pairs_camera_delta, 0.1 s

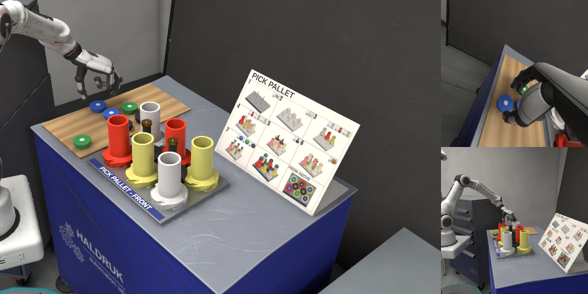R -442 -194 1873, -6 81 58, 86 -25 45, 72, tips 21 20 177, 34 113 178, 9 113 178, -14 57 94, -30 55 84. Base. Camera 1053, 6 -81 -59

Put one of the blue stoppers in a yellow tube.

position x=-1 y=+9 z=+7 rotation rx=+0.8 ry=-0.7 rz=-0.2 thumb thumb_x=+0 thumb_y=+0 thumb_z=+0 index index_x=+0 index_y=+0 index_z=+0 middle middle_x=+0 middle_y=+0 middle_z=+0 ring ring_x=+0 ring_y=+0 ring_z=-1 little little_x=+0 little_y=+0 little_z=+0 | base forward=+0 left=+0 turn_left=+0.0
